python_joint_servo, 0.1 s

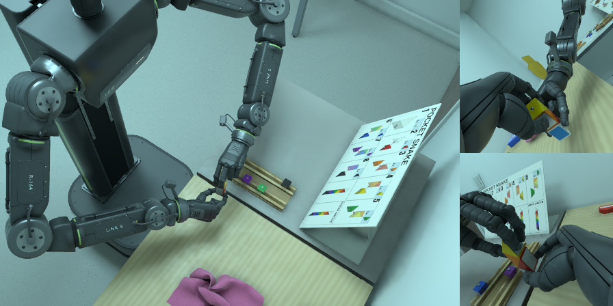R joints 28 50 -68 108 1 -6 115, 450 -46 89, -1 88 -47, 100 5 8, 10, tips 13 24 104, 13 54 105, 5 38 53, -9 36 47, -18 35 43. L joints 70 41 -106 104 11 12 48, 442 -29 130, 15 -58 -80, -8 80 -59, 18, tips 12 -24 103, 19 -55 105, 2 -54 105, -8 -36 47, -18 -35 43. Torso joints 776. Base. Camera 700 -488 1292, -22 41 -88, 83 55 5
right.servo_j([0.488, 0.875, -1.184, 1.881, 0.009, -0.106, 2.008])
right.gripper.move(0.010)
right.move_thumb(0.013, 0.024, 0.104)
right.move_index(0.013, 0.054, 0.105)
right.move_middle(0.005, 0.038, 0.053)
right.move_ring(-0.009, 0.036, 0.047)
right.move_little(-0.018, 0.035, 0.043)
left.servo_j([1.224, 0.713, -1.850, 1.808, 0.185, 0.206, 0.841])
left.gripper.move(0.018)
left.move_thumb(0.012, -0.024, 0.103)
left.move_index(0.019, -0.055, 0.105)
left.move_middle(0.002, -0.054, 0.105)
left.move_ring(-0.008, -0.036, 0.047)
left.move_little(-0.018, -0.035, 0.043)
torso.move(0.776)
base.move(0.000, 0.000, 0.000)

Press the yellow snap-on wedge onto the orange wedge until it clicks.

right.servo_j([0.487, 0.875, -1.183, 1.881, 0.009, -0.107, 2.008])
right.gripper.move(0.000)
right.move_thumb(0.014, 0.037, 0.100)
right.move_index(0.015, 0.040, 0.101)
right.move_ring(-0.009, 0.035, 0.047)
left.servo_j([1.244, 0.726, -1.857, 1.826, 0.188, 0.203, 0.851])
left.gripper.move(0.035)
left.move_thumb(0.013, -0.015, 0.104)
left.move_index(0.019, -0.063, 0.105)
left.move_middle(0.004, -0.063, 0.106)
left.move_ring(-0.008, -0.035, 0.050)
left.move_little(-0.018, -0.034, 0.046)
